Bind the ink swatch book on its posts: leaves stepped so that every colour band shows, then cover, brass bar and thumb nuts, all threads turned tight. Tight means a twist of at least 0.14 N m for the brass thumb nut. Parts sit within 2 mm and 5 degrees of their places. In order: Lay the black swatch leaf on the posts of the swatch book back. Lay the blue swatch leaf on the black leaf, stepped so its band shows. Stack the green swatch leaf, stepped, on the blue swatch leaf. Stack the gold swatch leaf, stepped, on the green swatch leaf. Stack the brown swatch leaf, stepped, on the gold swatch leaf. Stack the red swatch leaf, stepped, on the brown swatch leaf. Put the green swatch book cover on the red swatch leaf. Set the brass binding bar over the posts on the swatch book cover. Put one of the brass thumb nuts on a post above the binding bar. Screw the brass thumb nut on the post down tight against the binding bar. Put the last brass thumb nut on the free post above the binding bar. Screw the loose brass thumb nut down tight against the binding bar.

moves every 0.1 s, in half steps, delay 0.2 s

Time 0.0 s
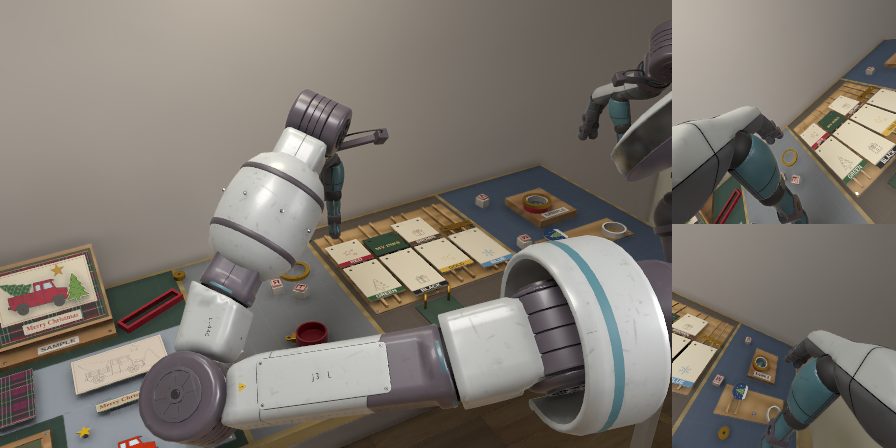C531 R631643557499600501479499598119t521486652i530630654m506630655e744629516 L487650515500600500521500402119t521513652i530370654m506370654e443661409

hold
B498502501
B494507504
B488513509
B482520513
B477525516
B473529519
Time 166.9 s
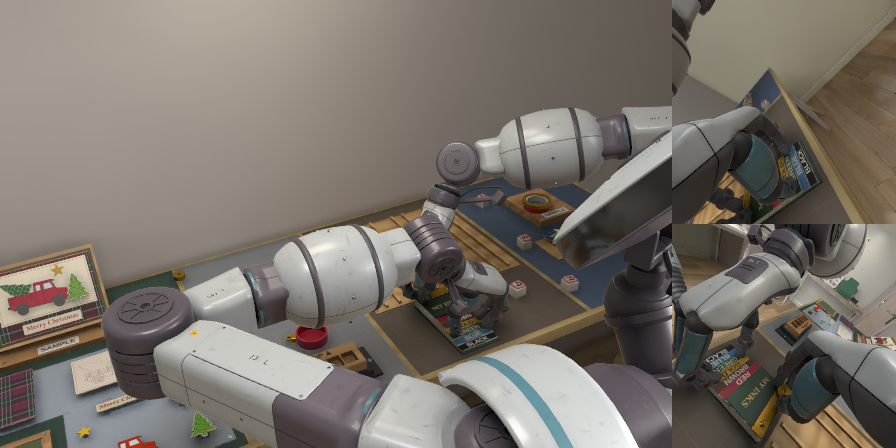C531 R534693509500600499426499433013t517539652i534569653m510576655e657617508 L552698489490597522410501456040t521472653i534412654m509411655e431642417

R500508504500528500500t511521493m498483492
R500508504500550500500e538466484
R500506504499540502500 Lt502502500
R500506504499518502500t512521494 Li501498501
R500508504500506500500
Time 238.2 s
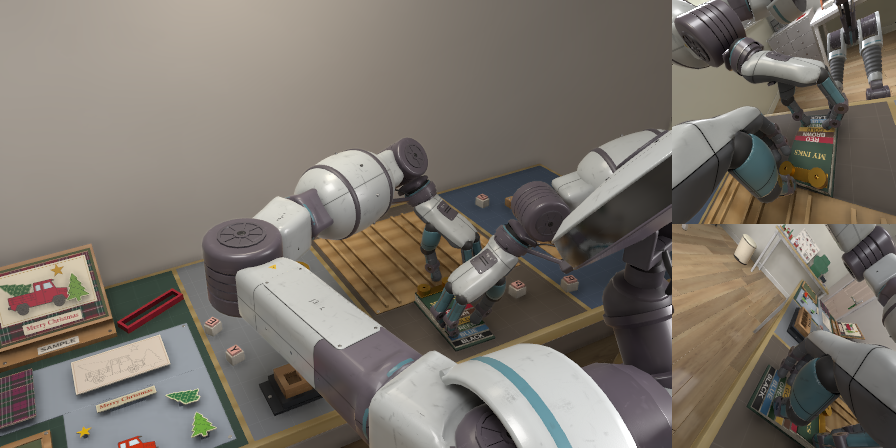C531 R550698489489597521408499461029t521536652i533587654m509583653e687612497 L547694519501600499412502548036t520472654i533415655m509416654e459635448

Rt500494501 L497502503497488497500
Rm500502500 L496506505496484494500
Rt500493501i500500501 L497506505496482494500e484504486
Ri500501500m500502500 L498506504497486497500
Rt500494501 L499504502499494497500
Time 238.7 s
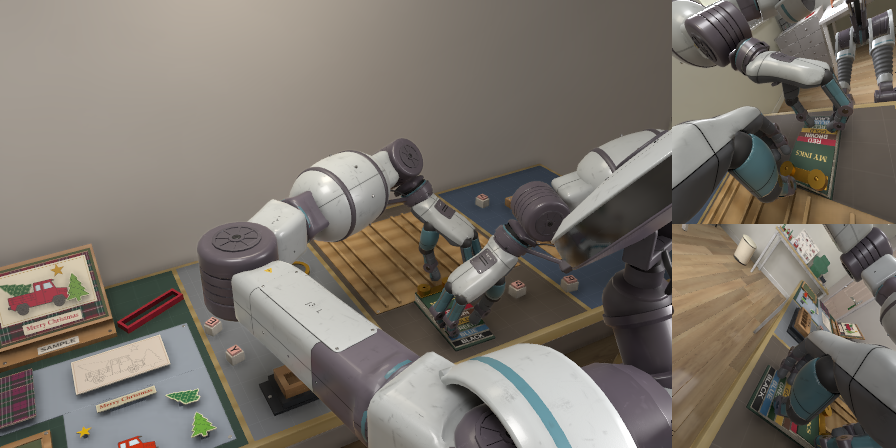C531 R550698489489597521408499461030t521536652i533587654m509586654e687612497 L546694519504600498409504541036t521471654i533414655m509414654e457636447

hold
hold
hold
L497506501t500498500i500502500m500501500
L496508500
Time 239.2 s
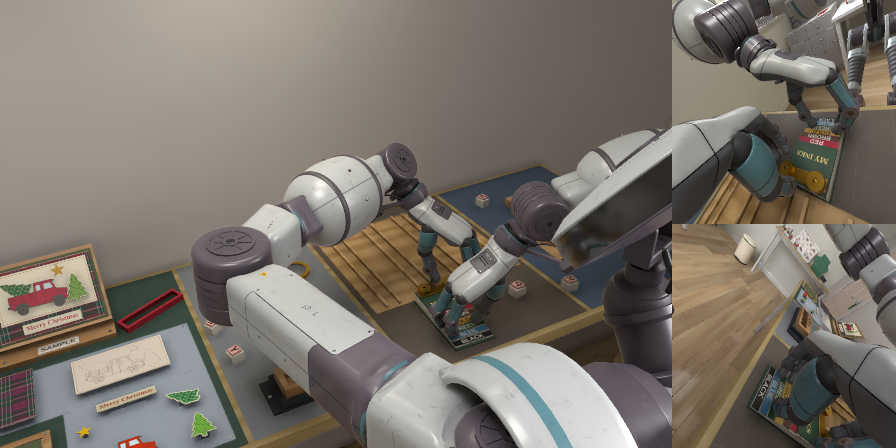C531 R550698489490597522408499461034t521534652i534588654m509588654e686612497 L546694519506600497407507535036t521471654i533414655m509414654e456636445

Rt500495501 L497510501
L499508502
hold
Lt500498500i500503500m500502500
Lt500494500i500506500m500505500
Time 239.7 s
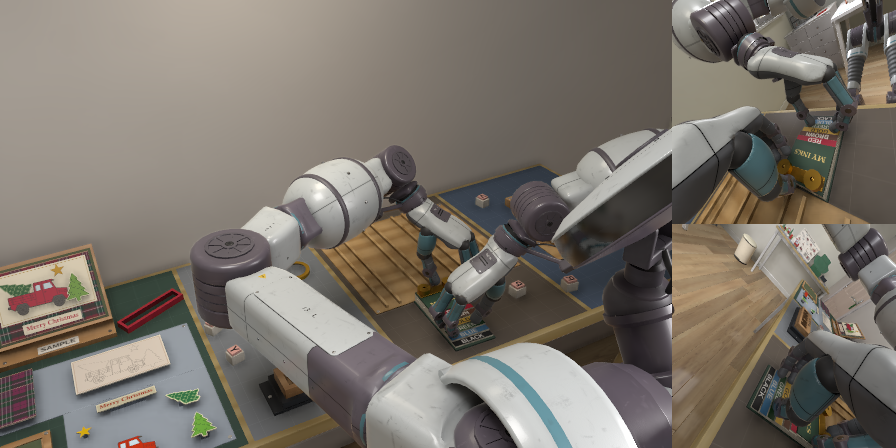C531 R550698489490597522408499461034t521534652i534587654m509588654e686612497 L546696519506600497407507535033t521469654i533415655m509415654e455637445

Li500506500
Lt500494500i500506500m500505500
L501504503t500497500i500506500m500505500
Lt500499499i500506499m500505500
Lm500505500
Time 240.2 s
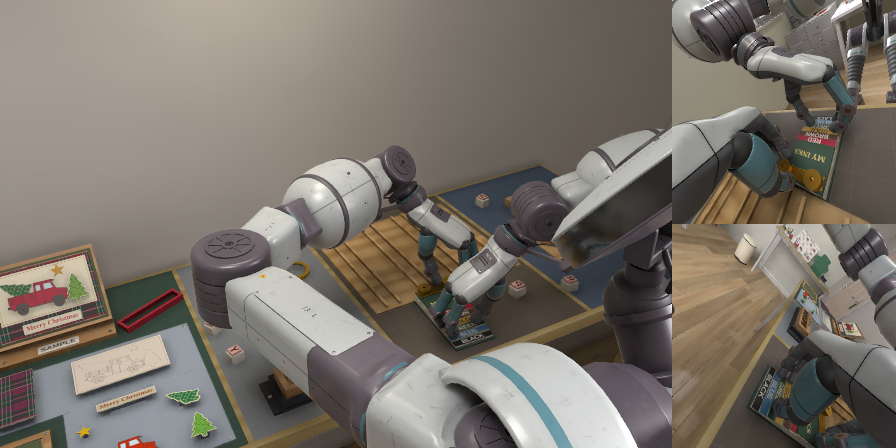C531 R550698489490597522408499461034t521533652i534587654m509588654e686612497 L546696519506600497407507535022t521464654i533423655m509421654e455637445

Lt501496499i500502499m499500500
L499504502500498500500t501486497i499505498m499503498
Lt502477494i499509497m499507496
L499502502t503472491i498512496m500511495
Lt504474492i498512496
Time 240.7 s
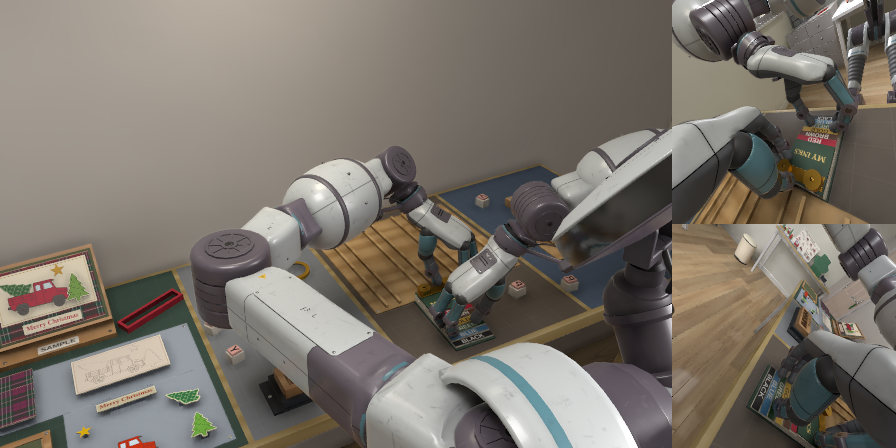C531 R550698489490597522408499461034t521533652i533587654m509588654e686612497 L546696519506600497406507535017t521463653i534426654m509424654e455637445

L501502503498502499500
L501502503500512500500
L502502501500522500500m499512495
L502502501499528502500e529498524
L502502501497530501500
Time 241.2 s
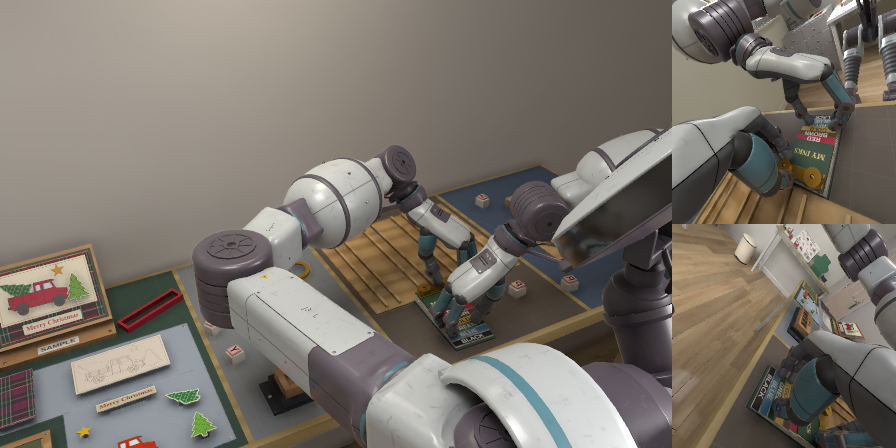C531 R550698489490597522408499461034t521533652i534587654m509588654e686612497 L546696519506600498409507540015t522461653i534427654m509424654e456637445

L500502500497528501500
L500502500500526500500t499475491m500509495
L498502499500518500500
L498502499499508502500
Lt496477492i497513496
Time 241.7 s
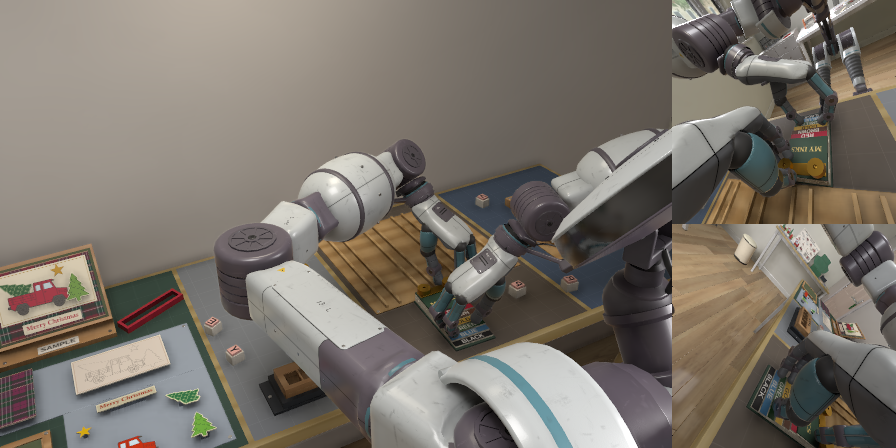C531 R550698489490597522408499461034t521533652i534588654m509588654e686612497 L546696520506600496421507560014t526461653i534426654m508426654e463638451

hold
Lt495477492m501509496
hold
L499502497497504501500
L499502497497516501500t494477492e516492512
L499502497500528500500
L499502497499534502500
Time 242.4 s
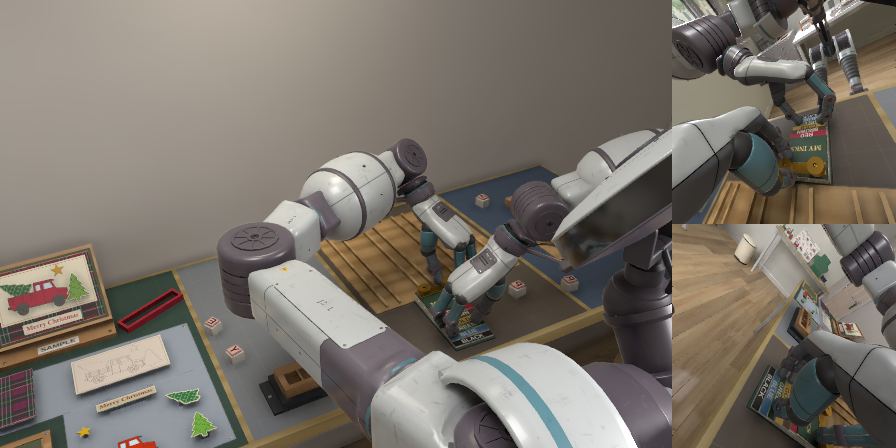C531 R550698489490597522408499461034t521533652i534588654m509588654e686612497 L546696520505600496421507561014t526461653i534426655m508426654e464638452

L497502497499532502500t492477492
L497502497499522502500
L497502497497512501500
Lt491476491i497515494m501505497
hold
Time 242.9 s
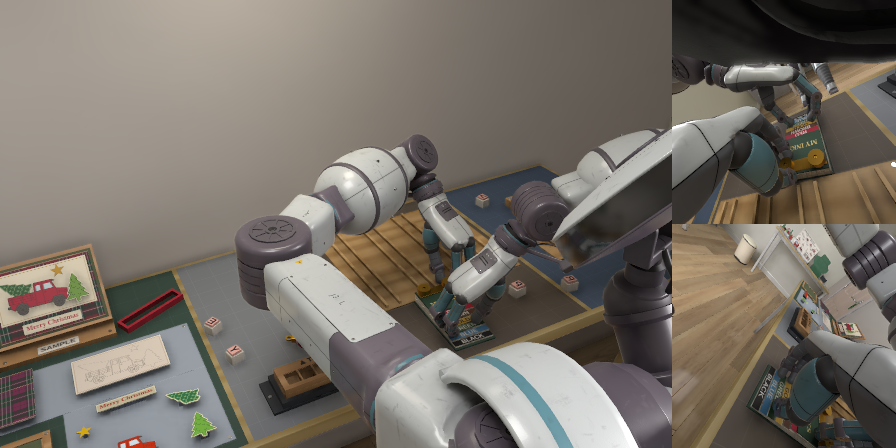C531 R550698489490597521408499461034t521534652i534588654m509588654e686612497 L546696520505600495437507578014t526461653i534425655m508428653e470638456

hold
R502512505 L495498496t495488497i499508498m501503499
R502508505 L495496496t501500500i500500501m500500501
Lm500499500
R502508505 L497496497t500500499i500499500m500498500
R502500505t501496501 L498492499t499500499i500499499e502486501
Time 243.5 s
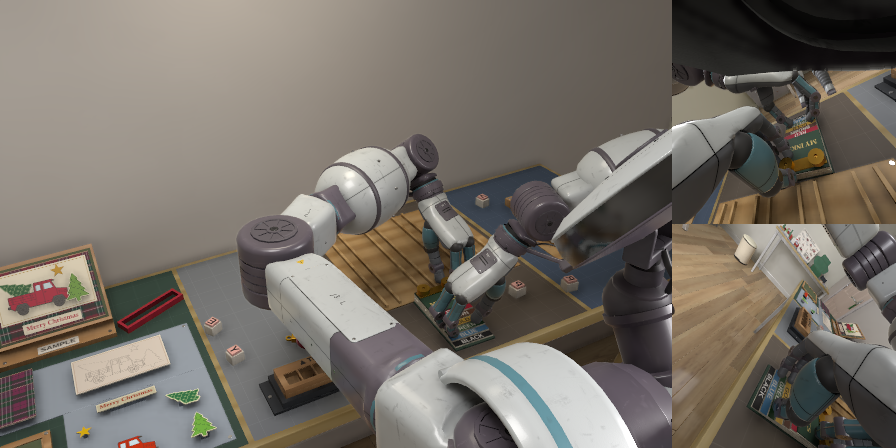C531 R550698489490597521408499460035t521533652i534588654m509588654e686612497 L546696520505600495438507578016t526463654i534424655m508428654e470638456

R502490505 L499486502i500498500m500498500
R500476504 L500478500t499504500i500495500m500495500
R500460500 L501470498t498506500i500492500m501490500
R505446498t500499500e510476487 L498458499502492501500t497504500
R512438499t500498500i500502501m500502501e519476482 L496450498502482501500t497499500i500499499m501498500
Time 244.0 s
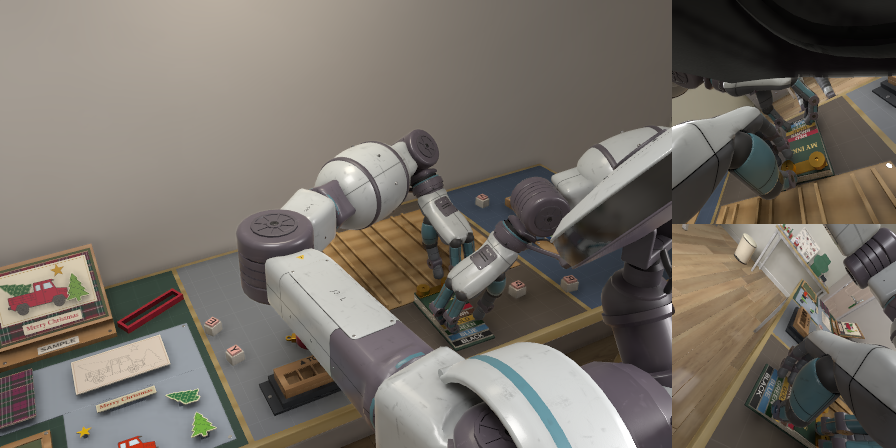C531 R550695490490597522408500461039t521529653i534588654m509588654e687611496 L546693519504600494439507579021t525465653i534422655m508425654e470636456

R529432500t500494500i500505501m500506501e540504476 L487444494500472500500t498500500i500498499m501498500
R547434499t500491500i500508500m500509500e561520469 L476442489498466499500t499504500i500495500m500495501
R555444499t500489500i500510500m500510500 L466442487500464500500t499508500i500491500m500490501
R554456498t500489500i500510500m500510500 L460450482500464500500t499511500i500490500m500489500e439474450
R547468499i500507500e547518469 L456460482499464497500t500512500i500489500m500489500e439476446
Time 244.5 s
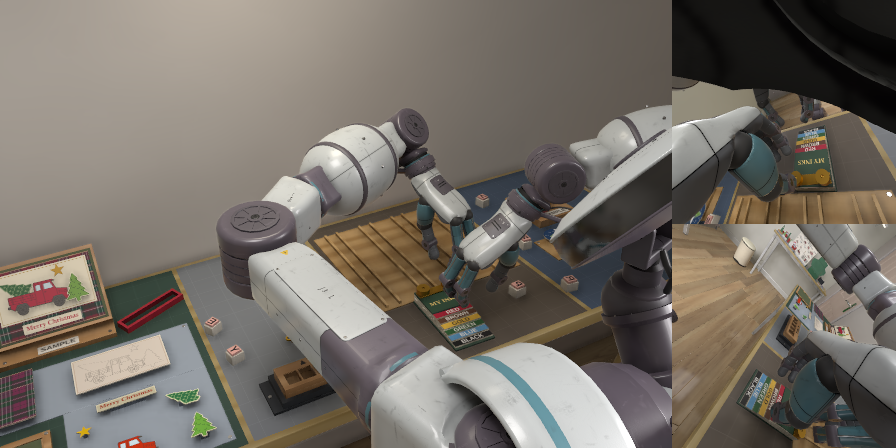C531 R556679490490597522408500461049t521523653i534593655m509593655e696610490 L543679518504600495425507566033t522469653i534415654m509416654e463629451

R538476500e537526477 L457468483499464497500t500512500i500489500m500489500
R528484502e525522485 L465478486500464500500i500492500m500492500
R519488502 L472482489500466500500t500505500m500495500
R511494501 L481484493501472498500
L487490494501478498500
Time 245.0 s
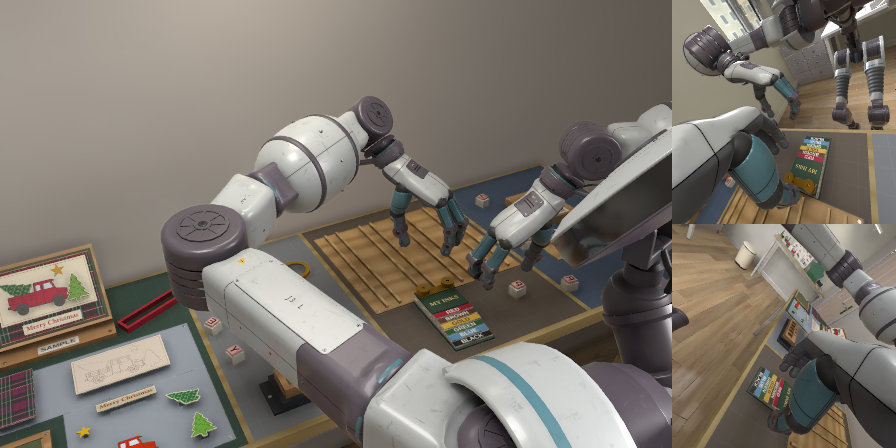C531 R568670489490597522408500461070t521513653i534603655m509603655e708615483 L533669514506600497408506538066t521485653i534399655m509399654e448623437

L493496497500488500500
hold
hold
hold
hold
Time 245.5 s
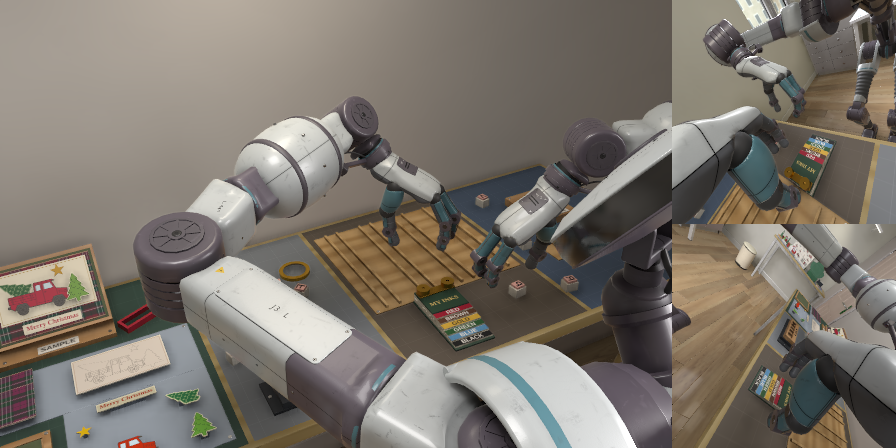C531 R569670489491597522408500461070t521513653i534603655m509603655e709615482 L530666512506600498403506522070t521487653i534397655m509397654e442622431

L501498498
hold
hold
hold
hold
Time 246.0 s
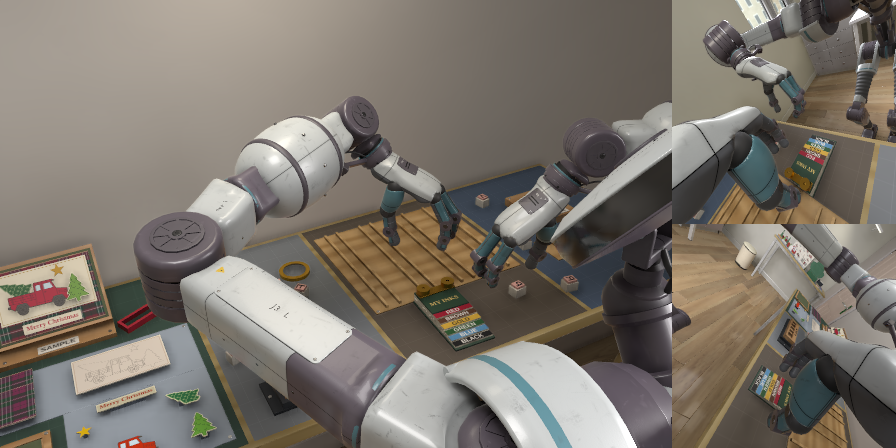C531 R569670489491597522408500461070t521513653i534603655m509603655e709615482 L530666512506600498403507522070t521487653i534397655m509397654e442622431

hold
hold
hold
hold
hold
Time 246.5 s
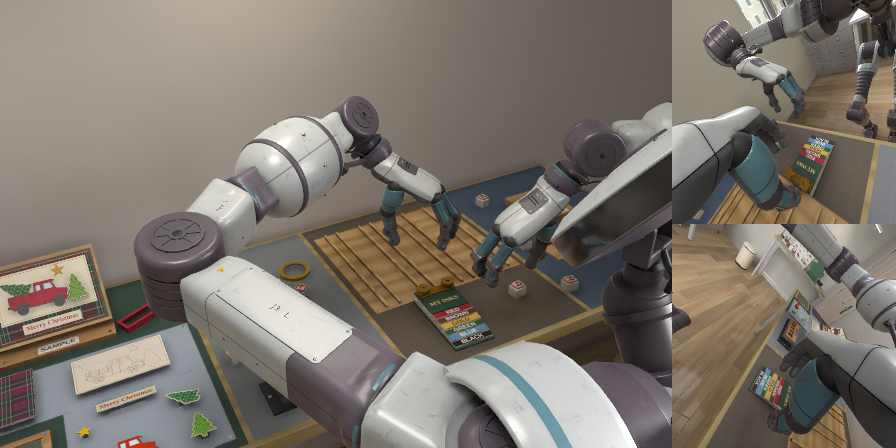C531 R569670489491597522408500461070t521513653i534603655m509603655e709615482 L530666512506600498403507522070t521487653i534397655m509397654e442622431

hold
hold
hold
hold
hold
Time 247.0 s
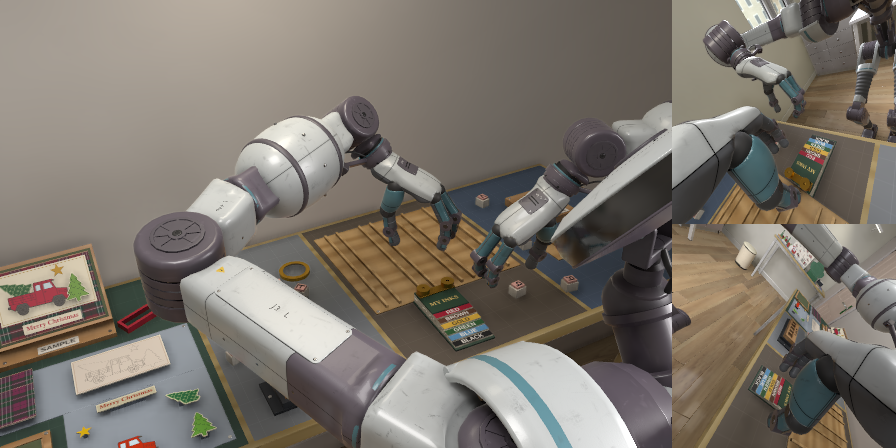C531 R569670489491597522408500461070t521513653i534603655m509603655e709615482 L530666512506600498403507522070t521487653i534397655m509397654e442622431

done
